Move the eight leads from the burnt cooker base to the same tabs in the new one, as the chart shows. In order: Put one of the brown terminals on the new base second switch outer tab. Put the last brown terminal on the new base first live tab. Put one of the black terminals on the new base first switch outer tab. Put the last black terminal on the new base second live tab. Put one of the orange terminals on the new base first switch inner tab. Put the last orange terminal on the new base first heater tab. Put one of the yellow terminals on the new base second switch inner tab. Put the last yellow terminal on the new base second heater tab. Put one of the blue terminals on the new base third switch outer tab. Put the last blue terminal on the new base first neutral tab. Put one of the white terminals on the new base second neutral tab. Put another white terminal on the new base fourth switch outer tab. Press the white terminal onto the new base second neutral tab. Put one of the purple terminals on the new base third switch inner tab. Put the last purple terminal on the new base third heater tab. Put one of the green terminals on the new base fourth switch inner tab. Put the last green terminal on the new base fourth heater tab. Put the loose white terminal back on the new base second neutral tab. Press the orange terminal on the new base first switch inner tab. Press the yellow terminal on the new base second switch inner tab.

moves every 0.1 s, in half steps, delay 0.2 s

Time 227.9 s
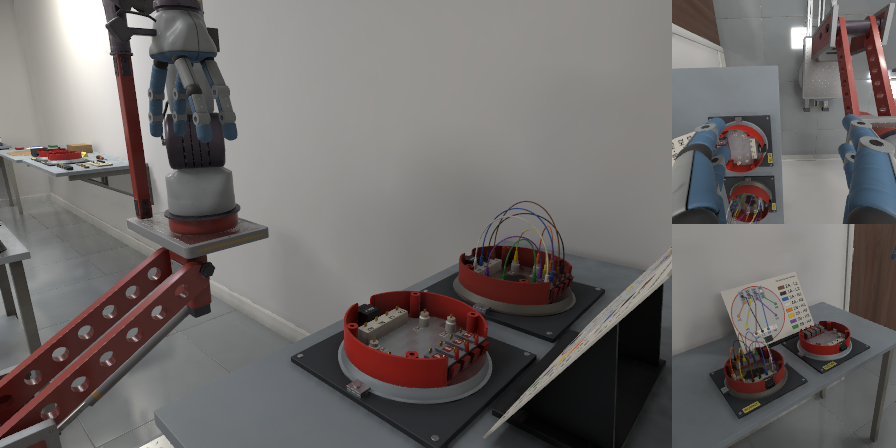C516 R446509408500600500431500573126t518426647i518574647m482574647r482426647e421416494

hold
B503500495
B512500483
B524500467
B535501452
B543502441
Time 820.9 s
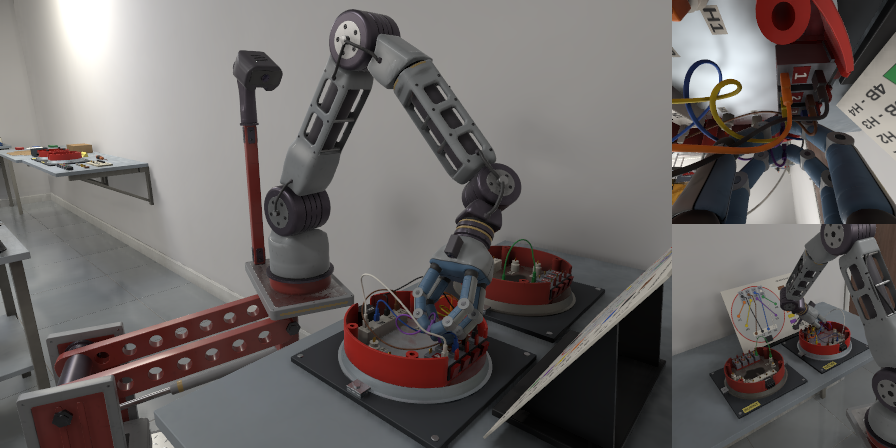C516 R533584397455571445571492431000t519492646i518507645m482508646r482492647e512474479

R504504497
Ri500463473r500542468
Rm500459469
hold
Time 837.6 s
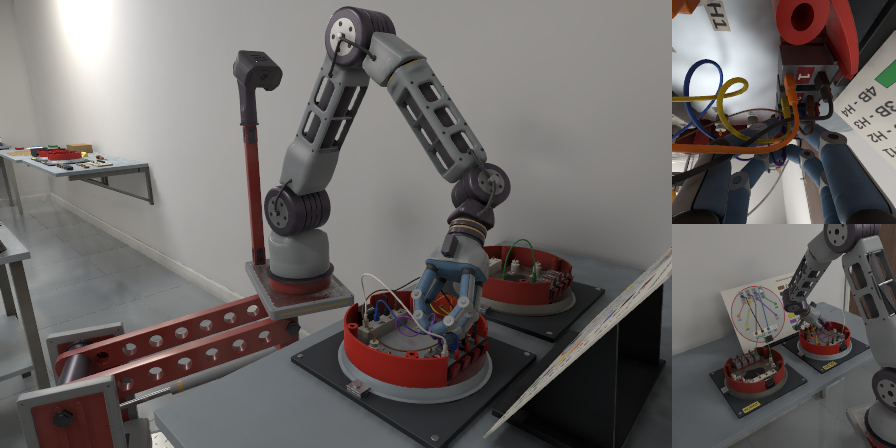C516 R534584396461571441576488436002t518490643i518508651m482508647r482492647e510473480

hold
hold
R498498500
R498496502t500500501i500501499
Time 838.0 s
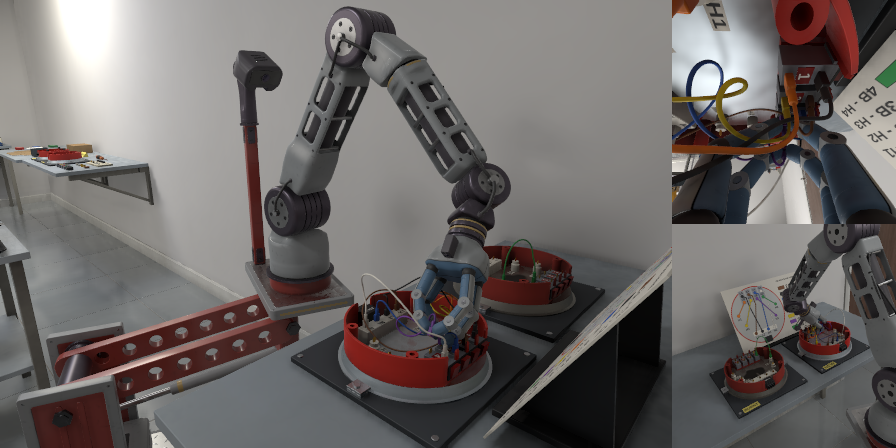C516 R534584396461570441576488436001t518492642i518509650m482508647r482492648e510473480

Rt500500501i500501498
Rt500501500
Rt500501498i500499498
Rt500502497i500497499
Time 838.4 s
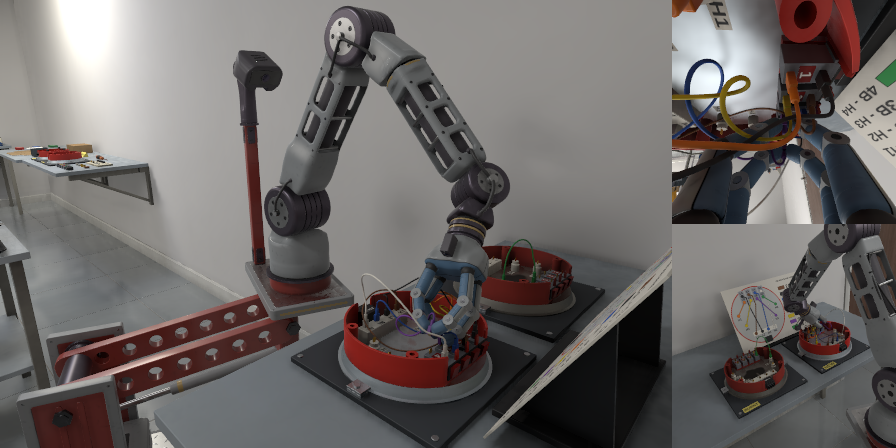C516 R533583397461570441576488436003t518491643i518511649m482508647r482492648e510472481

Rt500493500i500504499
Rt500489501i500507499
Rt500488503i500509500
Rt500497502i500511501
Rt500503501i500511503
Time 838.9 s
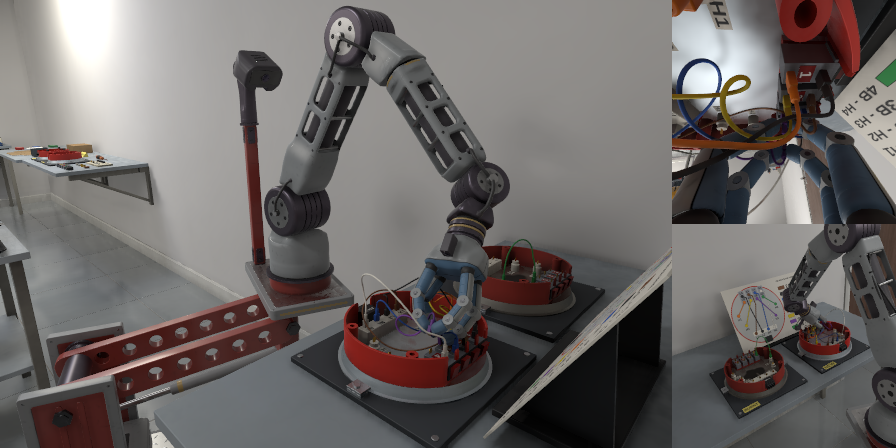C516 R533583397461570441576488436013t518484642i518513647m482508647r482492648e510472481

Rt500505500i500507504
hold
hold
hold
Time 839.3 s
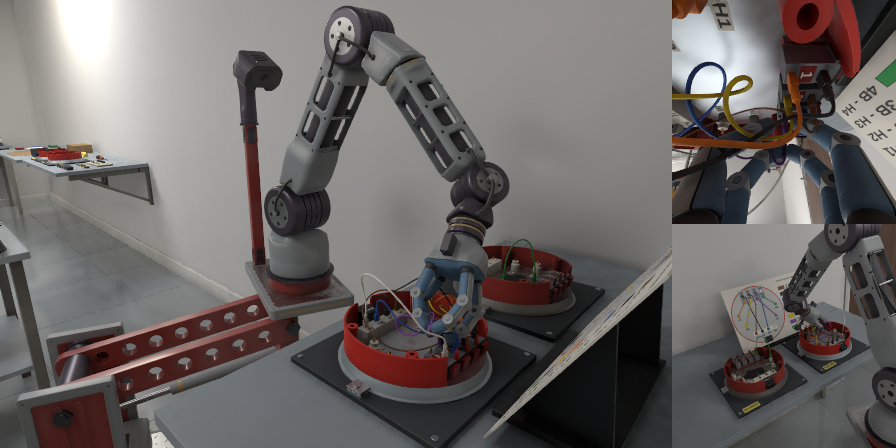C516 R533583397461571441576488436014t518485644i518515648m482508647r482492648e509472481

hold
R499502496495496497500
R499502496493492495500
R500500498495494497500t500501500i500499500
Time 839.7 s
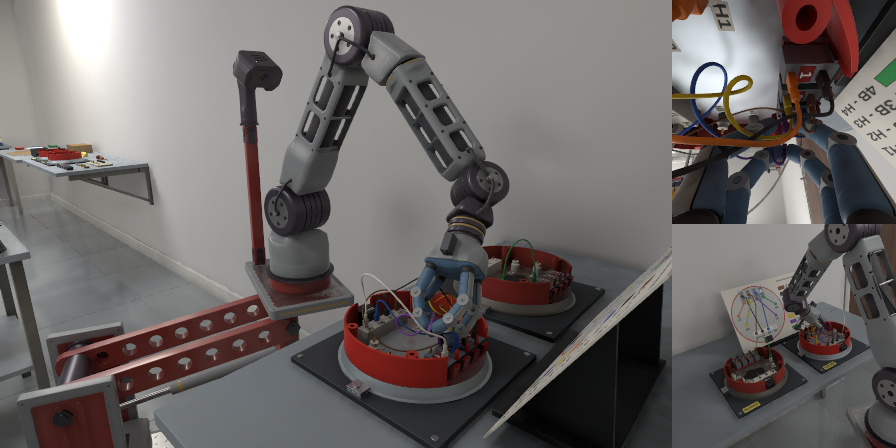C516 R534583397463570439577487438013t518486644i518514649m482508647r482492648e509472481

hold
hold
hold
Rt500504503i500494498
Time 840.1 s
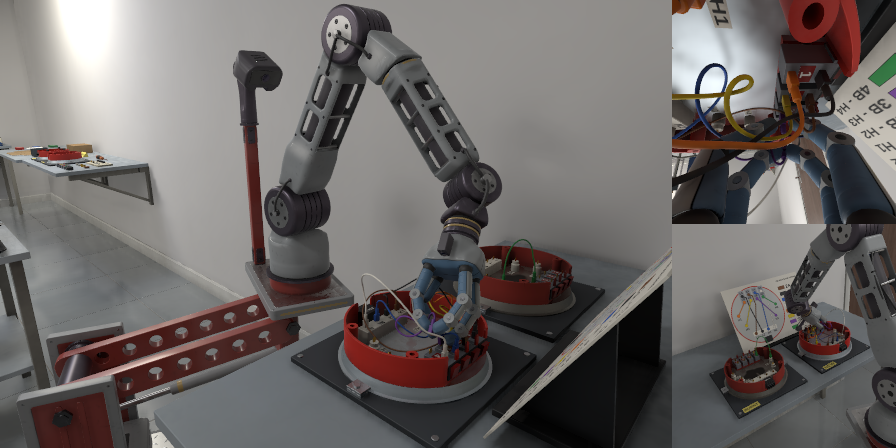C516 R534583396465569437578485440010t518486644i518513649m482508647r482492648e508471482

Rt500505503i500492496
hold
Rt501505501
Rt501507500
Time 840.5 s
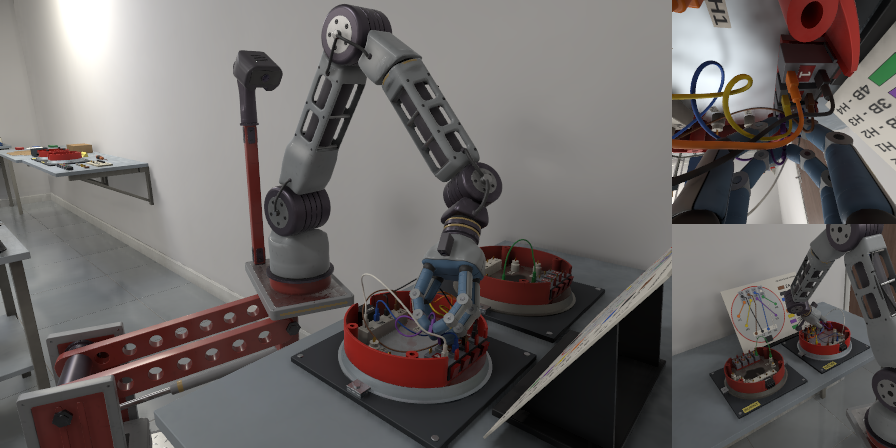C516 R534583396465569437578485440004t518489647i518509647m482508647r482492648e508471482

Rt501509499
Rt501510497
hold
hold
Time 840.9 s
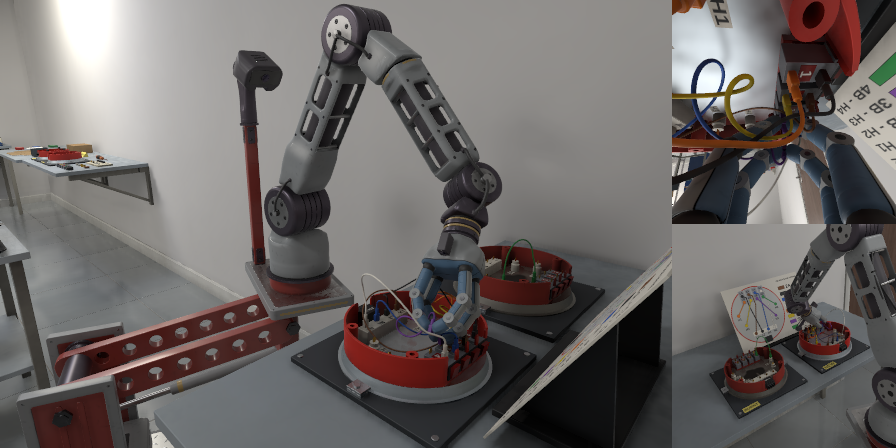C516 R533583397465570437578485440003t519492648i518510647m482508647r482492648e508471482

Rt499512495i500488495m500488495r500514494
Rt499526484i500467480m500469480r500534478
Rt499537472i500453462m500454461r500548459
Rt500539469i500450456m500451455r500551453
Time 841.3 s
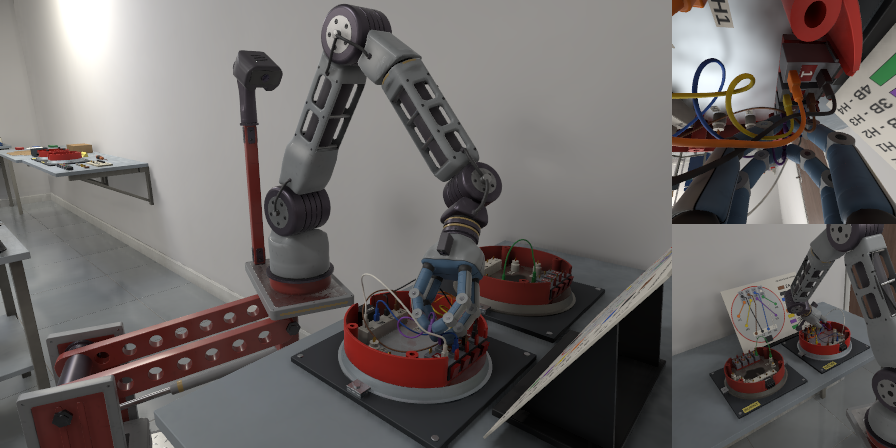C516 R533583397465570437578485440001t518494648i518510647m482508647r482492647e508471482

Rm500451456
Rt501537471
R504502497t501539469i500449453m500450453r500551450
R502504498t501540467i500447450m500449450r500552447
R500508500t501540466i500447449m500448449r500552446
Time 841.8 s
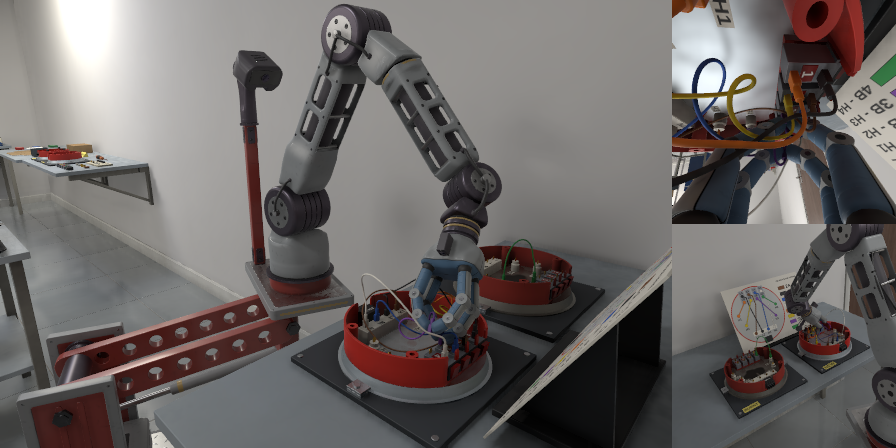C516 R533583397465570437578485440000t518496646i518510647m482508646r482493647e508471482

hold
hold
hold
R501512496
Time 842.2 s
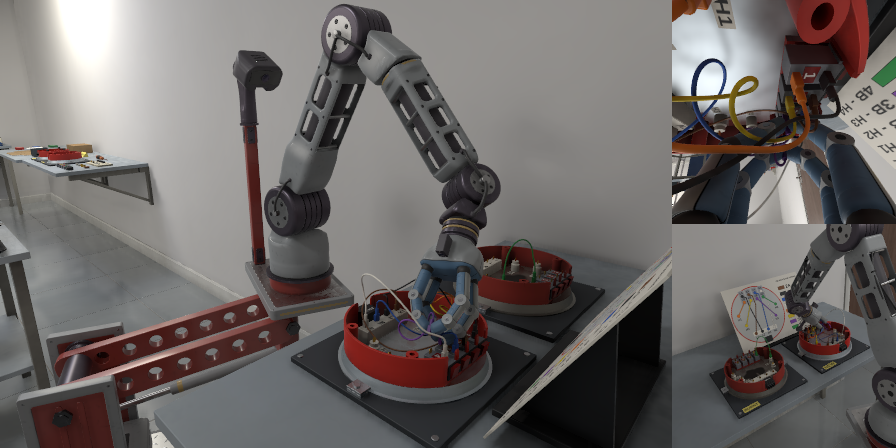C516 R533584397465570437578485440000t518496645i518511647m482508646r482493646e508471482

R499520496
R499524496
R501524496
R501520496
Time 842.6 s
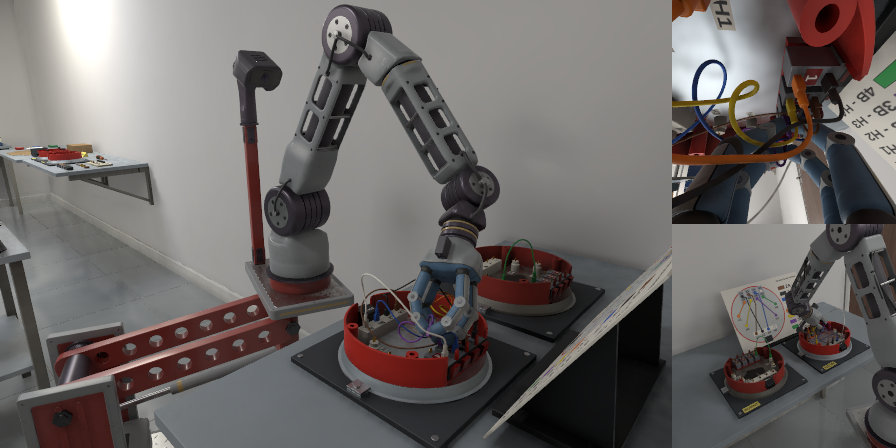C516 R533585397465570437578484440000t517497645i518511647m482508646r482493646e509472481

hold
R501520496500500500500
hold
hold
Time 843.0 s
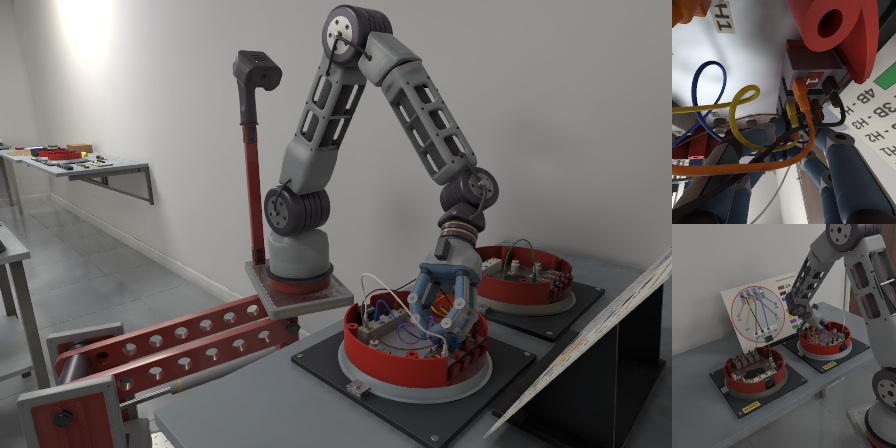C516 R533585397466570437578483440000t517496645i518510646m482508646r482493646e509472481

R501506496
R502496498
R502496498
hold
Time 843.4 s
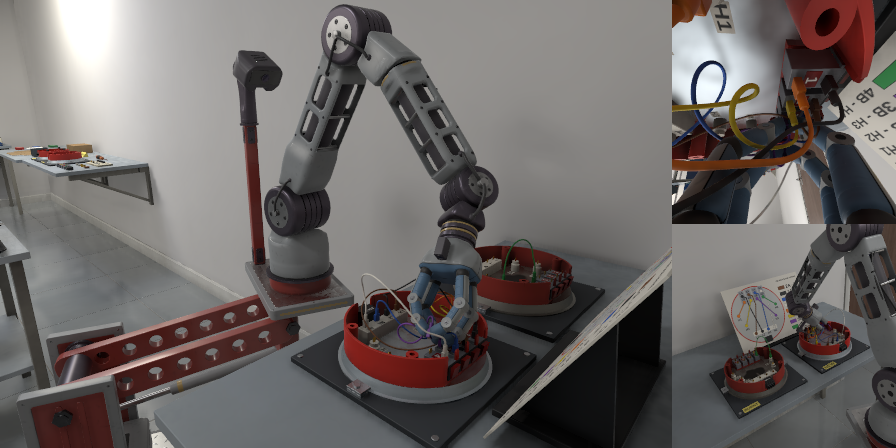C516 R533585397466570437578484440000t518496645i518510646m482508646r482493646e508471482

R502498498
hold
Rt500525484i500459470r500552447
Rt500491500i500497497
Rt500475502i500512500
Rt500476501i500512499
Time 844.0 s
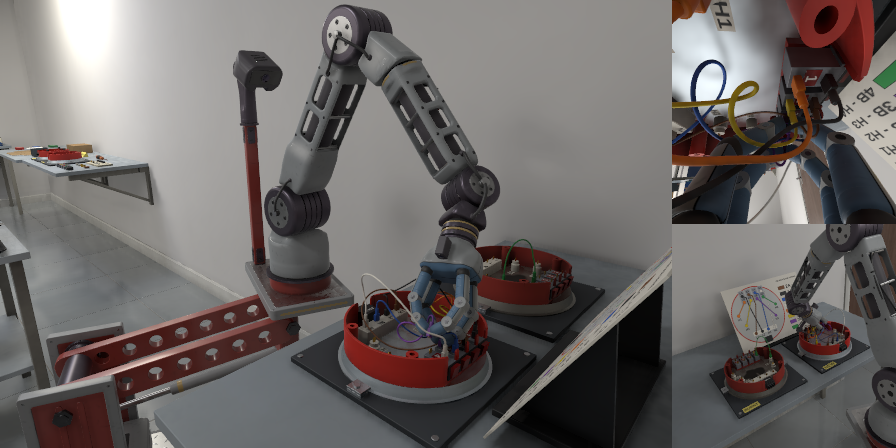C516 R533584397465570437578484440000t518495645i518510646m482508646r482493646e508472482

Ri500515500
Rt500504500i500514502
Rt500513500i500512505
hold
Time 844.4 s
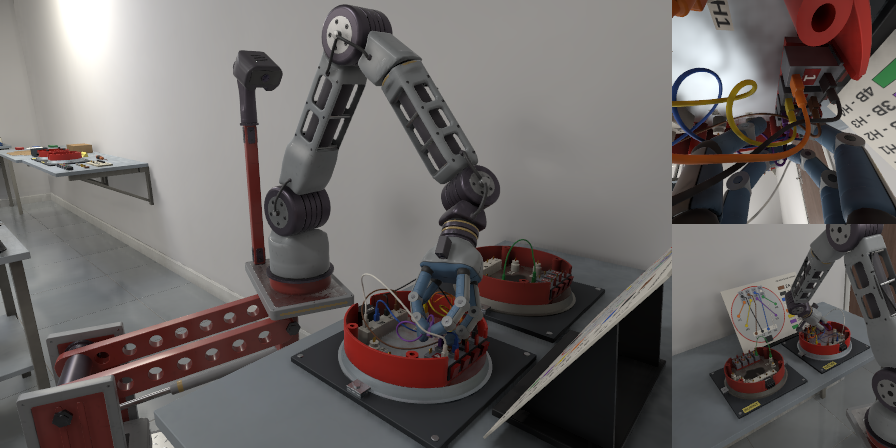C516 R533584397466570437578484440030t518471647i518517644m482508646r482493646e508471482

Rt500508500i500497503
Ri500494503
Ri500491502
hold
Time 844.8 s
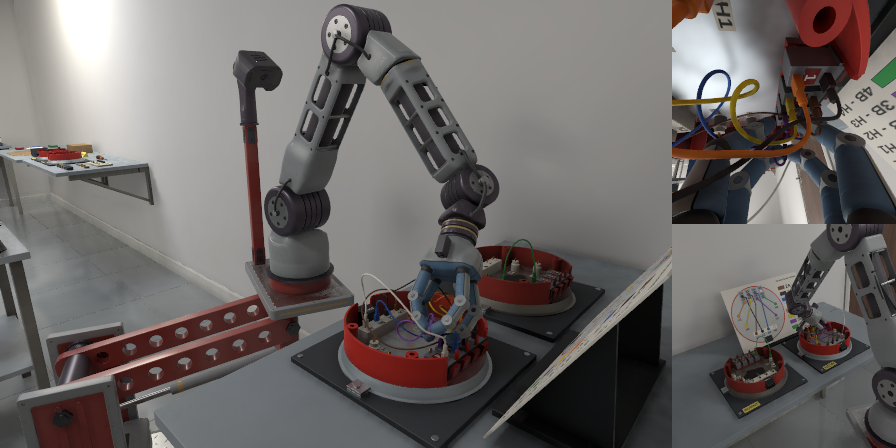C516 R533584397466570437578484440015t518485647i518516646m482508646r482493646e508471482

Ri500496500
Ri500500498
R502500502i500505497
R505496505
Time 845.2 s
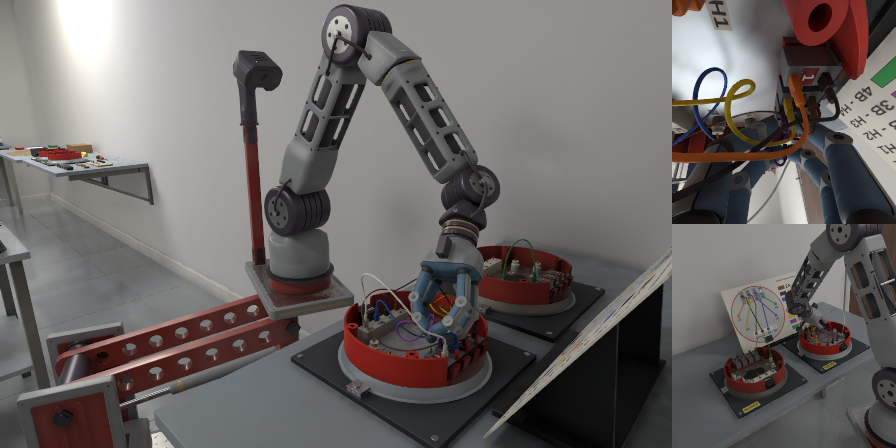C516 R533584396466570437578484440009t518486647i518511649m482508646r482493646e508471482

R507492507i500503500
R508488509
R508486509
R508482509
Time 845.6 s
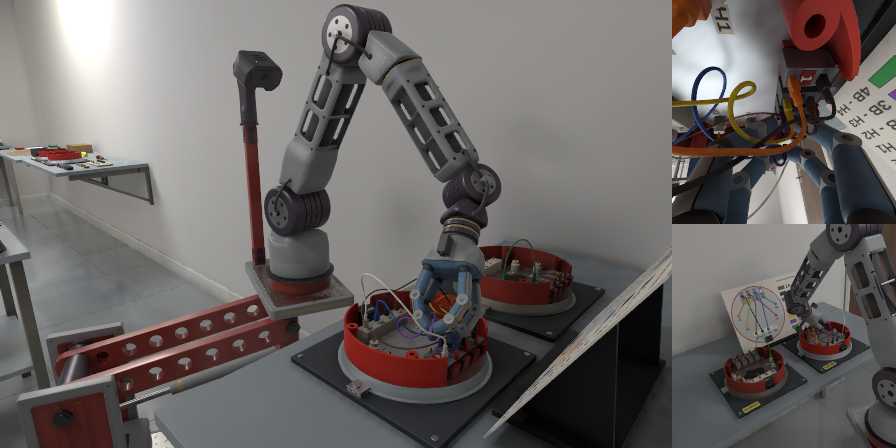C516 R534583397466570437578484440013t518486647i518516646m482508646r482493646e508471483

R505480507
R503478506
R503486504
hold
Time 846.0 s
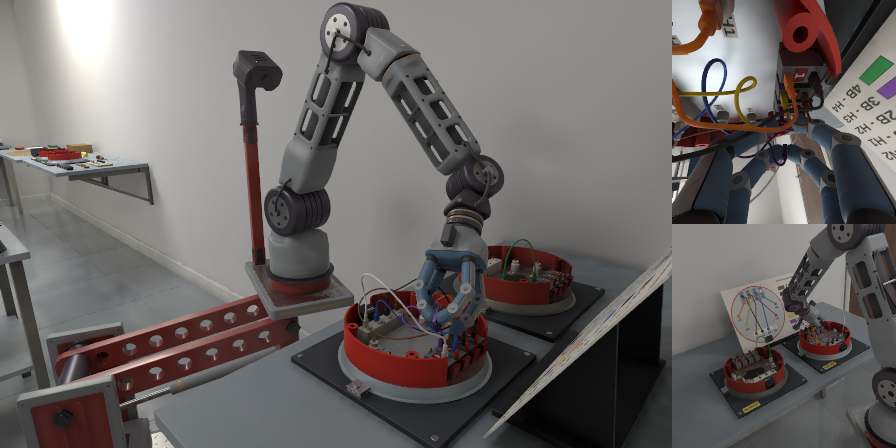C516 R536579399466570437578484440014t518486647i518516647m482508646r482493646e507469485

hold
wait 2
Rt500506500i500492499
hold
hold
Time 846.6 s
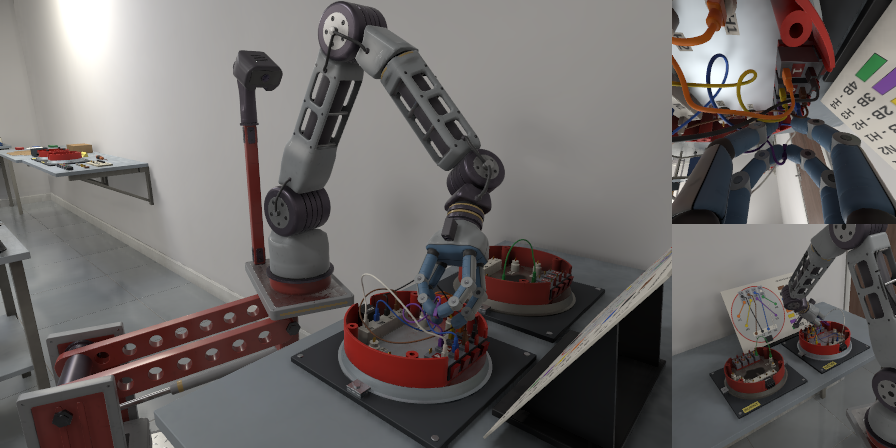C516 R536578399466570437578484440013t518486647i518516647m482508646r482493646e507469486

hold
hold
hold
hold
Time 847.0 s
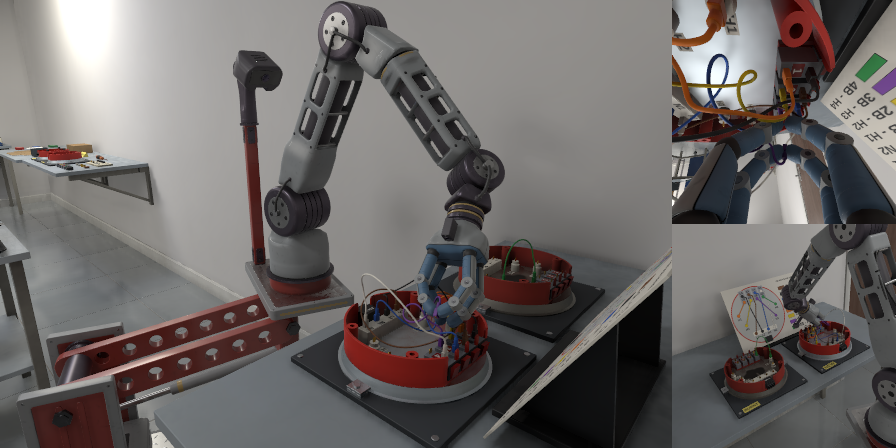C516 R536578399466570437578484440000t518492647i518508646m482508646r482493646e507469486

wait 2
R496494503508500497500
R493490505515502491500
R485486509520504486500
R482488511526504483500
R478490512527504481500
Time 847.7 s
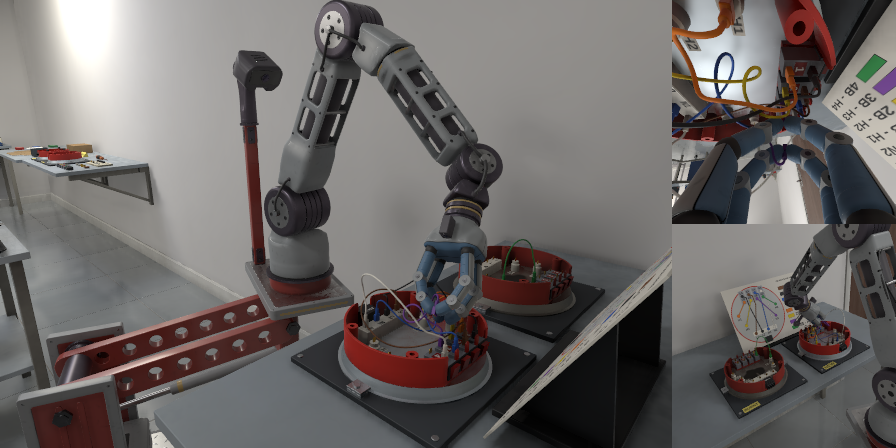C516 R535577400468575443577485438000t518492647i518508646m482508646r482493646e502467487

R474494515527506483500
R473496517527506483500
R470500515529506483500
R470504513529506483500
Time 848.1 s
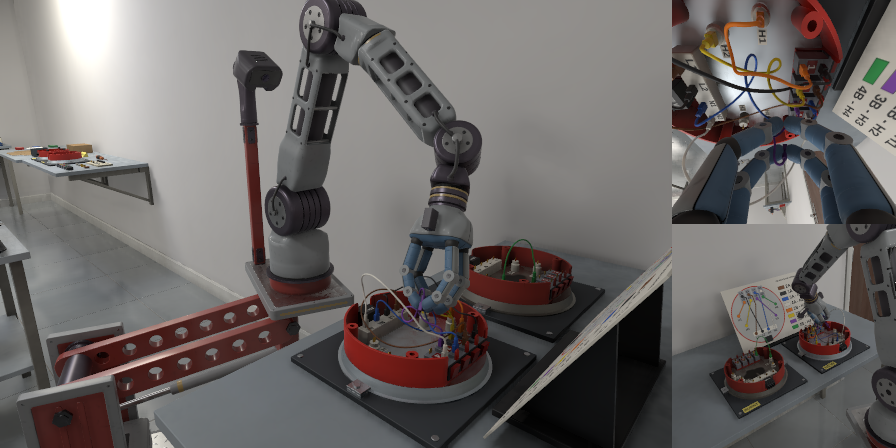C516 R530575404477589460573489433000t518492647i518508646m482508646r482493646e494465489

R470508511527504483500
R467510510526504485500
R467512506524504488500
R470518505517504491500
